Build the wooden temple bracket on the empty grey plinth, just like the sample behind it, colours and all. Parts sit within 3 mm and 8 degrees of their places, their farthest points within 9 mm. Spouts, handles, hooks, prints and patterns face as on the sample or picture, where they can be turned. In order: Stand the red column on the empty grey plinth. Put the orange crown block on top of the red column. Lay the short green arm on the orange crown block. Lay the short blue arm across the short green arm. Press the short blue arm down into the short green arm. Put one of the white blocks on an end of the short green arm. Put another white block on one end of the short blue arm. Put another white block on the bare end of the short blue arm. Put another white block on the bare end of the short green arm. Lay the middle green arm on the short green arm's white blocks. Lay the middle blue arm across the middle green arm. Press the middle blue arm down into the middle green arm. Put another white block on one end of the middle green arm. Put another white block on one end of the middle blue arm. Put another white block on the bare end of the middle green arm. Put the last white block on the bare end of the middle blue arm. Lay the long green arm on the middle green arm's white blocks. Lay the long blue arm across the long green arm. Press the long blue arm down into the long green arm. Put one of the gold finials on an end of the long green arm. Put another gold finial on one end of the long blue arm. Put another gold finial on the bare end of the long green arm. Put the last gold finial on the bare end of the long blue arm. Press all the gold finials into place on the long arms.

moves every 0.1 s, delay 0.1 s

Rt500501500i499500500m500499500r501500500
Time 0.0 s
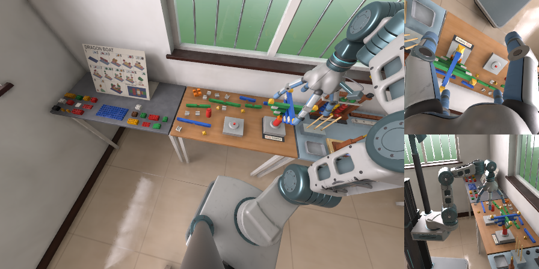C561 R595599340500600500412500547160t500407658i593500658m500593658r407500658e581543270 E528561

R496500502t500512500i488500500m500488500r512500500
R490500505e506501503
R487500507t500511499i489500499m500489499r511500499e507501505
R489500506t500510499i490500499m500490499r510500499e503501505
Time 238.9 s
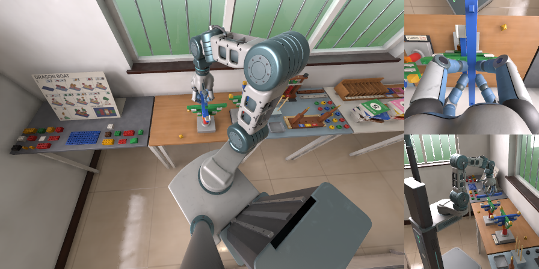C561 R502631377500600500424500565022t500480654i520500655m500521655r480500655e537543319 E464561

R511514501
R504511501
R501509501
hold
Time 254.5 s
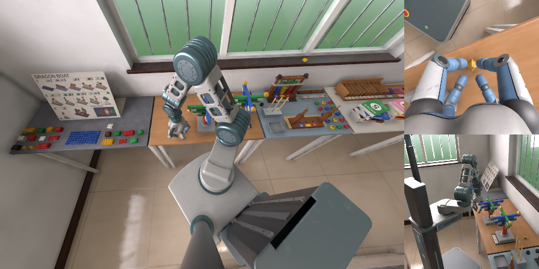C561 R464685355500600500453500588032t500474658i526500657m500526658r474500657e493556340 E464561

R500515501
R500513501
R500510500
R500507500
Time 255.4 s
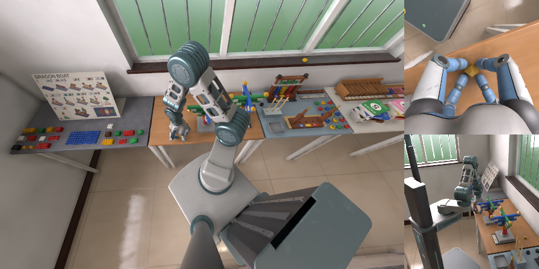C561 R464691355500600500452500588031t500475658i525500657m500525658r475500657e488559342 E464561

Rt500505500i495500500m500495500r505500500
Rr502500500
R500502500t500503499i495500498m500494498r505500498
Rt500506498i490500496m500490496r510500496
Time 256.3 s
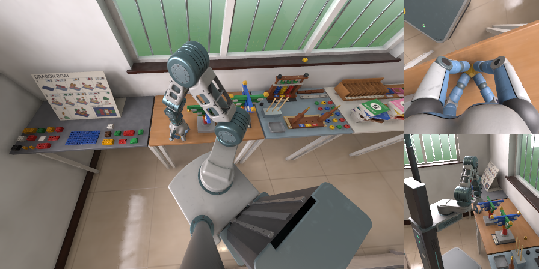C561 R464690355500600500452500588017t500482656i518500656m500518656r482500656e490558341 E464561

R501461501500504500500e531481485
R502454503500506500500
R504451505500509500500
R505450508499511499500
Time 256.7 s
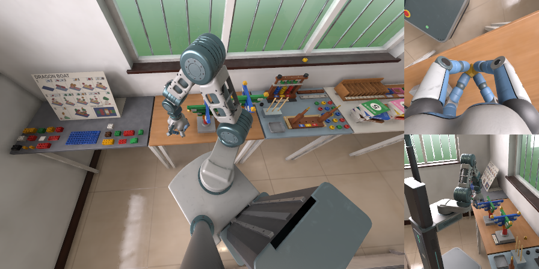C561 R465674356500600501458499591017t500482656i518500656m500518656r482500656e505549334 E464561

R507450510499512499500
R509451512499512499500
R511452514499512499500
R513453518499512500500
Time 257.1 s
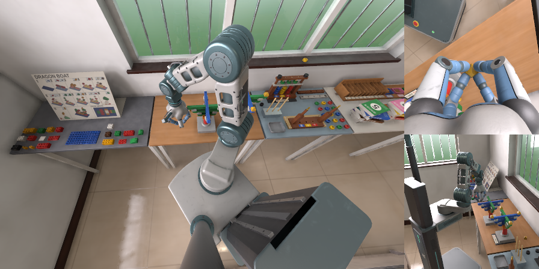C561 R468653360500600500474500597017t500482656i518500656m500518656r482500656e518544328 E464561

R515455521500511500500
R517461523500510499500
R517469524500508499500
R515481522499505499500
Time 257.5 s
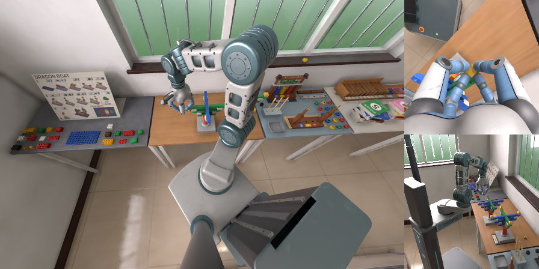C561 R474635369500600500489500599017t500482656i518500656m500518656r482500656e525543325 E464561

R513495518
R509506513
R505511507
R502512503
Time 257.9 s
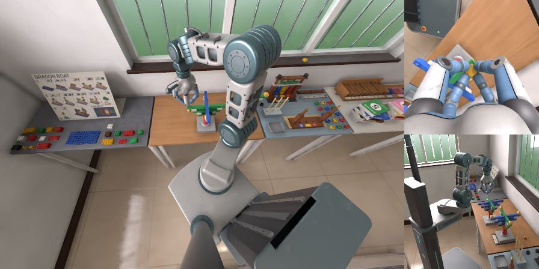C561 R479633376500600498492502600017t500482656i518500656m500518656r482500656e525544327 E464561

R500510501
R500506500
hold
hold
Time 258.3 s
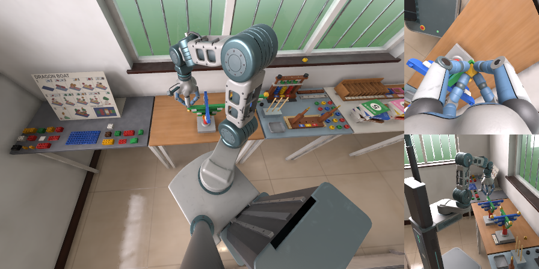C561 R479637376501600499492501600017t500482656i518500656m500518656r482500656e524544328 E464561

hold
R500503499502501500500
R501506498503502500500
R501505499
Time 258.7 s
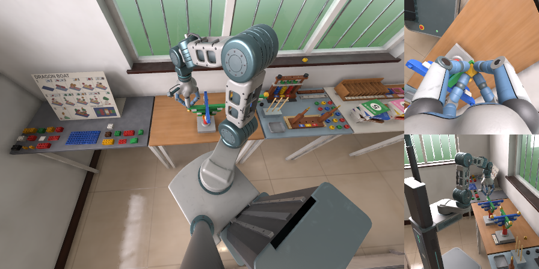C561 R480638376501600501493499600017t500482656i518500656m500518656r482500656e524544327 E464561

R500504500
hold
hold
hold
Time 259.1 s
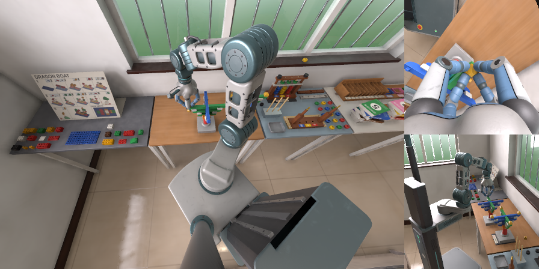C561 R480639376501600501494499600017t500482656i518500656m500518656r482500656e524544327 E464561

R500499500t500504499i493500497m500493497r507500497
Rt500501499i498500499m500497499r503500499
R500498500t500499500i501500500m500501500r499500500
R500496500t500497500i503500500m500503500r497500500
R500488500t500495500i505500500m500505500r495500500
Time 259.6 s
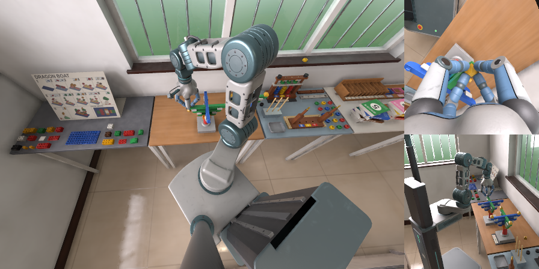C561 R480639376501600501494499600020t500480657i520500657m500519657r481500657e525544327 E464561

R500478502500501500500t500493500i507500500m500507500r493500500
R499474507500502500500
R498477514500503500500t500497501i503500501r496500501
R495489524500505500500
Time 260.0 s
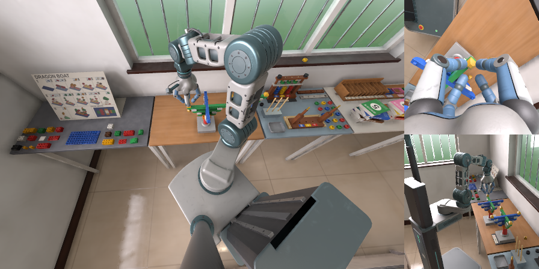C561 R479630378500600502495498600033t500473657i526500657m500526657r474500657e525543326 E464561

R494503532500507500500i501500501m500501501
R494520538500510500500
R494532539500512500500e479514535
R494541536500513500500
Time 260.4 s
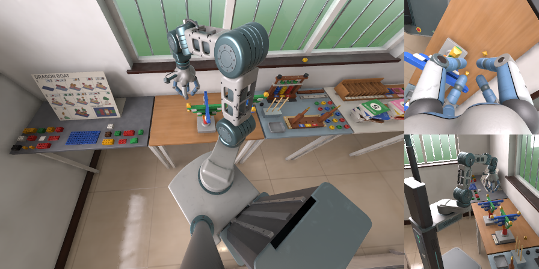C561 R477633392500600501508499600035t500473657i527500658m500527658r473500658e517547338 E464561

R495546531500513501500
R495549526501513501500
R496552521501513500500
R497553517501512500500
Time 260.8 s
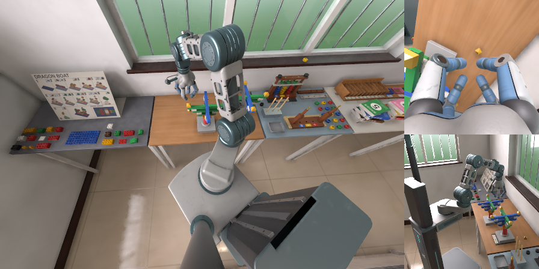C561 R475653404500600500526500596035t500473657i527500658m500527658r473500658e509554352 E464561

R497554513501511501500
R499550509501508501500
R499544505501505500500
R499533502
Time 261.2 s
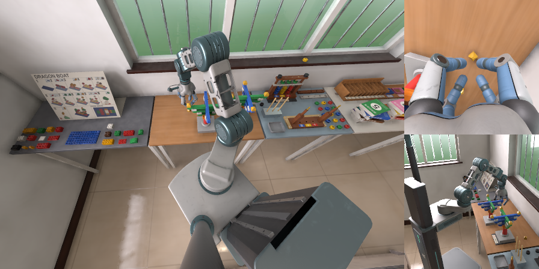C561 R474674409500600499540500592035t500473657i527500658m500527658r473500658e502564363 E464561

R500524501e498514507
R501515500e501509503
R501509499
R499504499
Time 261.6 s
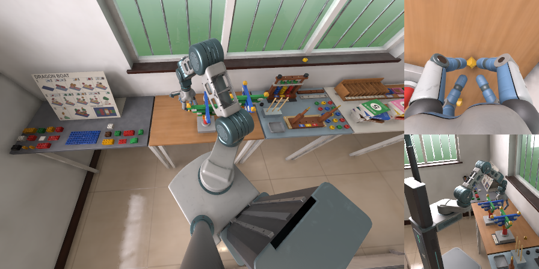C561 R474684410501600500541500591035t500473657i527500658m500527658r473500658e501568365 E464561

hold
hold
R500506501500501501500
R500513501500503501500
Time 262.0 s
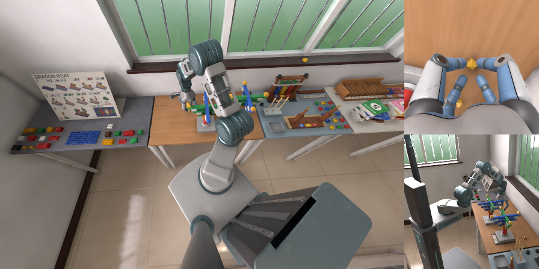C561 R474684410500600500541500591035t500473657i527500658m500527658r473500658e501569366 E464561

R501516500
R500514500
R500511500
R500508500
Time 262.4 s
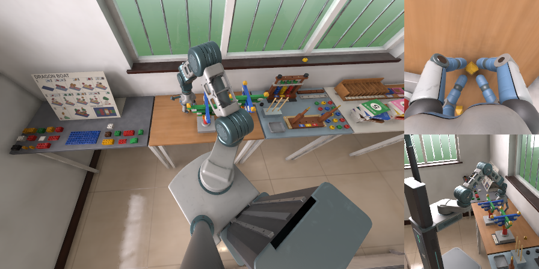C561 R474690410500600500543500590035t500473657i527500658m500527658r473500658e500572368 E464561

hold
hold
Rt500505500i495500500m500495500r505500500
hold
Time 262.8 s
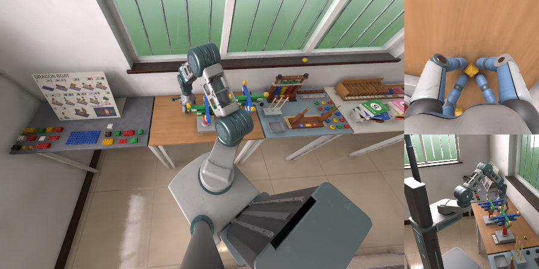C561 R474691410500600500543500590034t500474658i526500658m500527658r473500658e499572368 E464561

Rt500505500i494500500m500494500r505500500
Rt500505500i494500500m500494500r505500500
Rt500501499i498500499m500498499r501500499
Rt500504498i494500497m500493497r507500497
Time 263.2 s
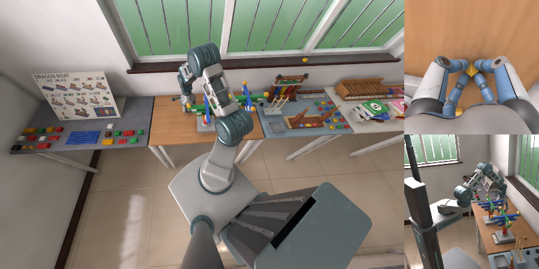C561 R474691410500600500543500590021t500480657i520500658m500520658r479500657e499572368 E464561

Rt500507497i489500495m500489495r511500495
Rt500508497i488500495m500488495r512500495
R500500500
R500491500
